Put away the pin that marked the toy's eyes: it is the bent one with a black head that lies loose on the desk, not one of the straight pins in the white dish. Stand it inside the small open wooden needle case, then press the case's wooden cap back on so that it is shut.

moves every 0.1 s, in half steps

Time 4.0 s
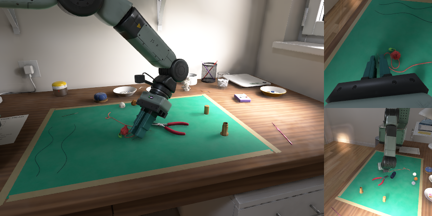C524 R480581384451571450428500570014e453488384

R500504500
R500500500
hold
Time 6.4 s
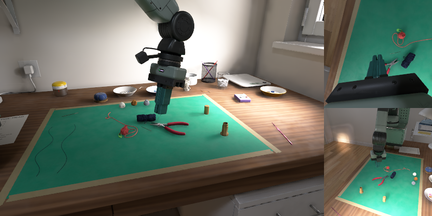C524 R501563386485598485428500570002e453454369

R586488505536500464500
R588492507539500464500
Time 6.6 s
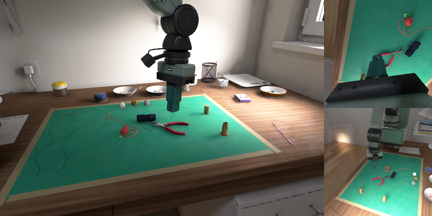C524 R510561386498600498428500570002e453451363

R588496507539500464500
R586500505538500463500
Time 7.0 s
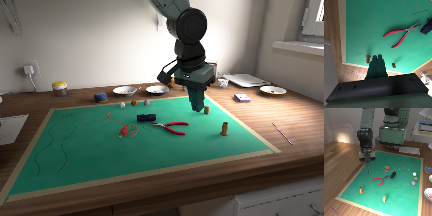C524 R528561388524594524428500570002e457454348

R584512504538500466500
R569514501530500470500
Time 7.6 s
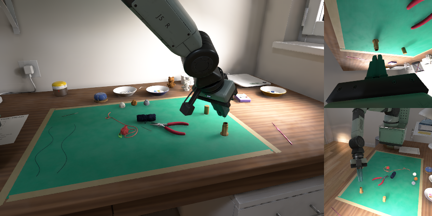C524 R545565388544578545428500570002e462470330

hold
hold
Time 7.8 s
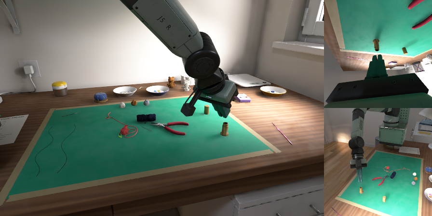C524 R545565388544578545428500570002e462471330

hold
hold
R501506503
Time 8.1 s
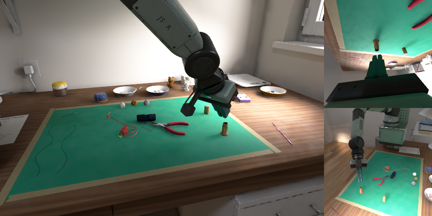C524 R545565388544578545428500570002e462471331

R504514505
R504526505
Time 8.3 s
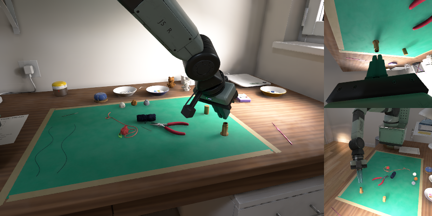C524 R546567388544578545428500570002e462472331

R503532502
R500530500
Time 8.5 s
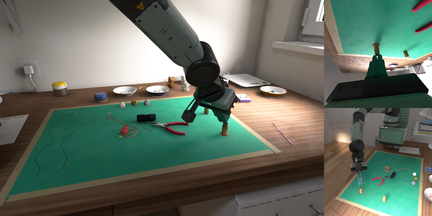C524 R546571389544578545428500570002e463475332

R498524499
R498518499
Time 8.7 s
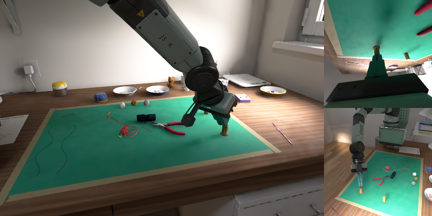C524 R546573389544578545428500570002e463477332

R500512500
hold
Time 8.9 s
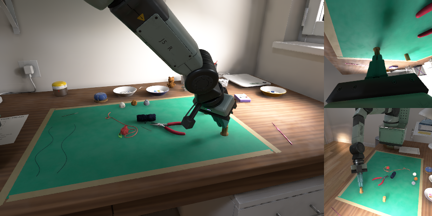C524 R546574389544578545428500570002e463478332

hold
hold
R501500498500500500536
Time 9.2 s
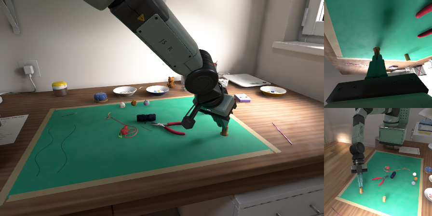C524 R546574389544578545428500570002e463478332

hold
hold
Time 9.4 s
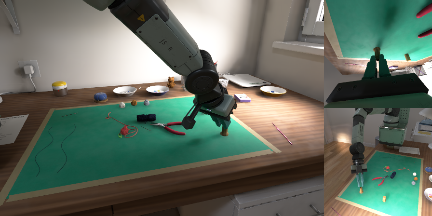C524 R546574388544578545428500570012e463478331

hold
hold
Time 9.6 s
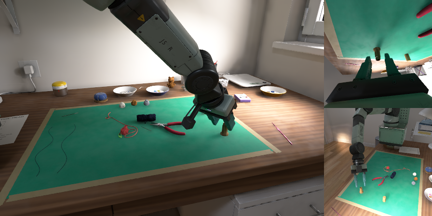C524 R546574388544578545428500570039e463478331

hold
R499492509
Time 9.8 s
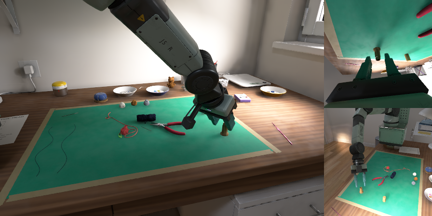C524 R546574388544578545428500570038e463478331

R497476522
R494468544499502502500
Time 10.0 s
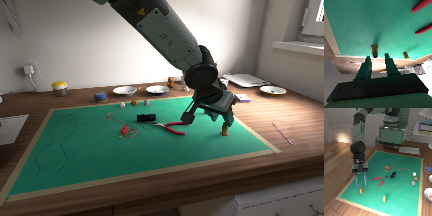C524 R546571391544578545428500570038e463476333

R493470570494504505500
R490480593492508509500
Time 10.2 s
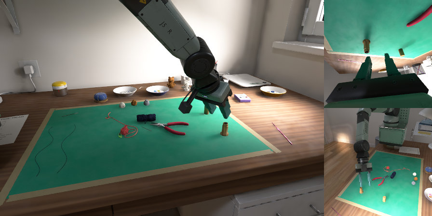C524 R545568400543580542430500571038e463473340

R490488600492508509500
R488500596492508509500
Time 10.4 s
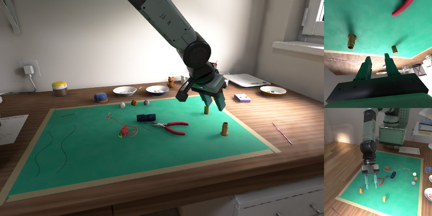C524 R544567410541582539432499573038e462471353

R489508594492508509500
R489516587492508509500
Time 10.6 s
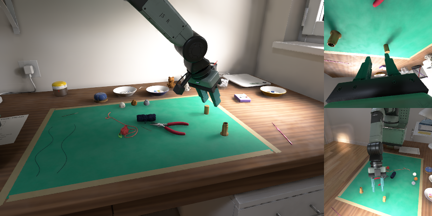C524 R543568418540584536433499575038e460473364

R492524565494506505500
R495524543496504502500
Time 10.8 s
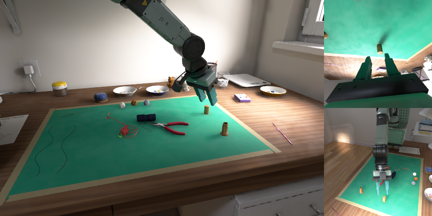C524 R542571426538586533435500576038e458478372

R498518518
R501508506
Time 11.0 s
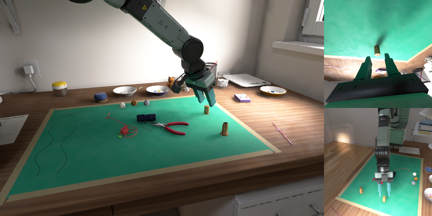C524 R542573428538587532436500577038e457480375

R503504499500500500500
hold
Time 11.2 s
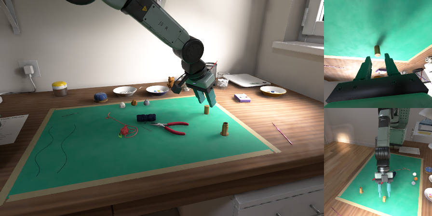C524 R542573428538587532436500577038e457481375

hold
R498500499
hold
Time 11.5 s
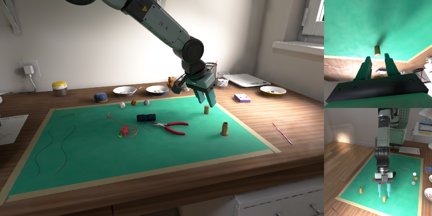C524 R542573428538587532436500577038e457481375

hold
hold
R502508501
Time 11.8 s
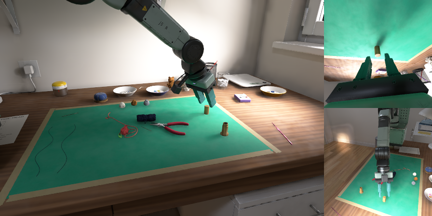C524 R542573428538587532436500577038e457481375

R502518504
R501526503
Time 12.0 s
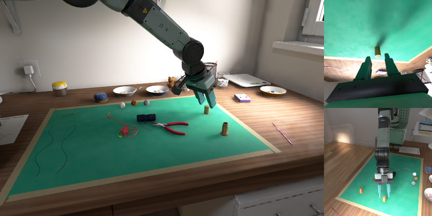C524 R542575428538587532436500577038e457483375

R499524502
R500518500
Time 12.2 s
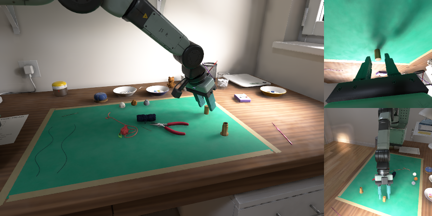C524 R542577428538587532436500577038e457485375

R500512500
hold
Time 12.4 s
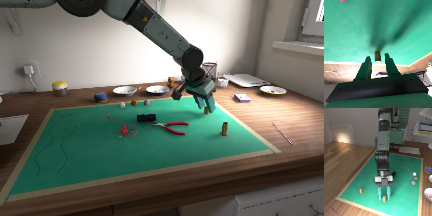C524 R542579428538587532436500577038e457487376

hold
R500486500
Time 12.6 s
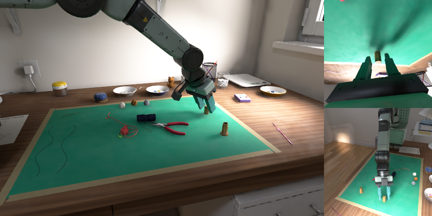C524 R542579428538587532436500577038e457487376

R500472500
R500466500
